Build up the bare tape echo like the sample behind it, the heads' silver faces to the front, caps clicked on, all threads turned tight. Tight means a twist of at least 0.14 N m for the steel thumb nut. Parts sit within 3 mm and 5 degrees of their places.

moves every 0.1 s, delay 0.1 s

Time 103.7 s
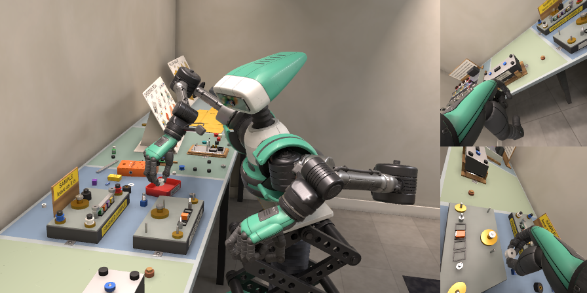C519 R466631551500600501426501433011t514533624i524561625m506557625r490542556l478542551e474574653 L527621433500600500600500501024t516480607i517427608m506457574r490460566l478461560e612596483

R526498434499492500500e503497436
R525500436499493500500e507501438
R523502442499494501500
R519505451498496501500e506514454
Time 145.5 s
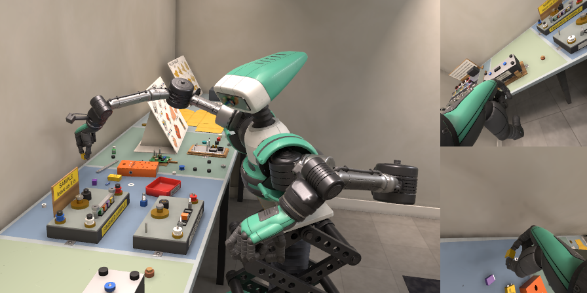C519 R389636615500600500429500570007t515531624i515560625m506544563r490541557l478541551e470585657 L527621433500600500600500501024t516480607i517427608m506457574r490460566l478461560e612596483

Rr499502499
hold
hold
B496499500
B484497501
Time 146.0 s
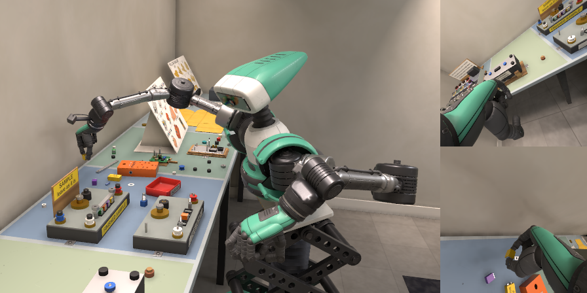C519 R389637615501600500429501570007t515531624i515560625m506545563r490543556l478541551e470585657 L527621433500600500600500501024t516480607i517427608m506457574r490460566l478461560e612596483

B468493503
B454490505
B446488505
B445489505
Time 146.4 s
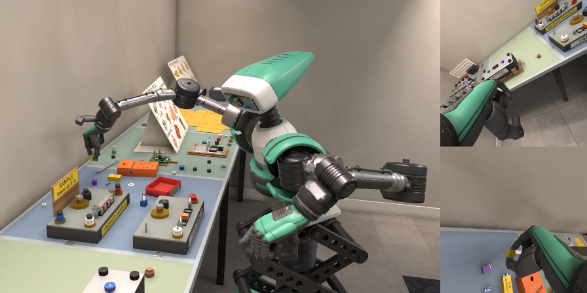C519 R398637618501600500428501570007t515531624i515560625m506545563r490543556l478541551e479585660 L537622436500600500600500502024t516480607i517427608m506457574r490460566l478461560e623596488

B451490504
B465493503
R497502499500500500500 B482496501
hold
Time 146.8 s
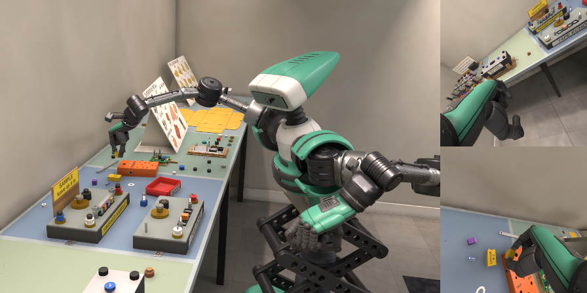C519 R418636624500600500427500569007t515531624i515560625m506545563r490543556l478541551e497585667 L559621444499600500600501503024t516480607i517427608m506457574r490460566l478461560e642596496

hold
hold
hold
R503497501
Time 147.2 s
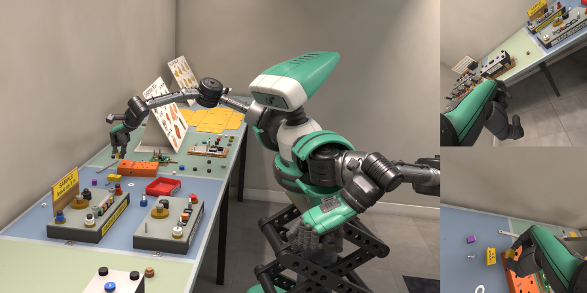C519 R417638624501600500427501569007t515531624i515560625m506545563r490543556l478541551e498585667 L559622444500600500600500503024t516480607i517427608m506457574r490460566l478461560e643596496

hold
hold
hold
hold
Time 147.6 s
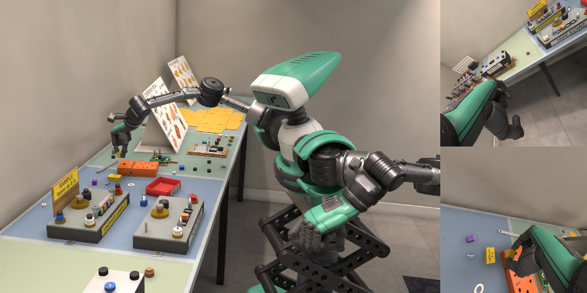C519 R418637624500600500427500569007t515531624i515560625m506545563r490543556l478541551e498585668 L559621445500600500600500503024t516480607i517427608m506457574r490460566l478461560e644596496

hold
R503492498
R505486494500499500500
R511484487500498500500
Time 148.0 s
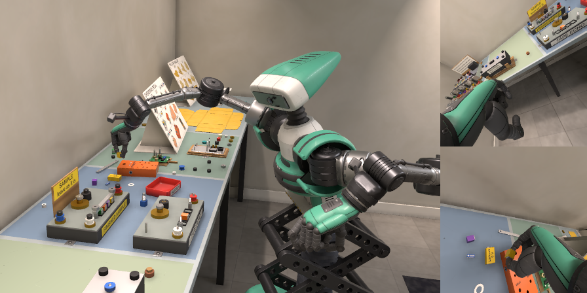C519 R419636624500600500427500569007t515531624i515560625m506545563r490543556l478541551e498585668 L559621445500600500600500503024t516480607i517427608m506457574r490460566l478461560e643596496

R518487480500497500500
R526491471500495500500
R532495464500493500500e502492494
R539498456500491500500e502491491
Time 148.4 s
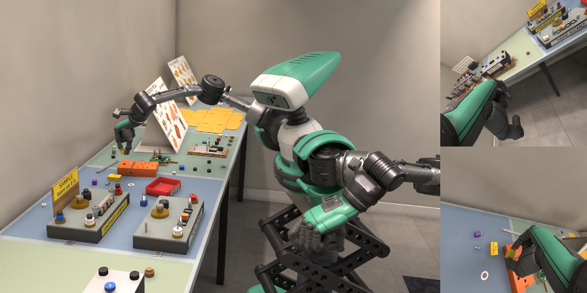C519 R425631616500600500425500566007t515531624i515560625m506545563r490543556l478541551e499582667 L559621445500600500600500503024t516480607i517427608m506457574r490460566l478461560e643596496

R543499451500489500500e502490487
R546500448500488500500e501491482
R547500447500487499500e500493478
R548499446500486499500e501493477
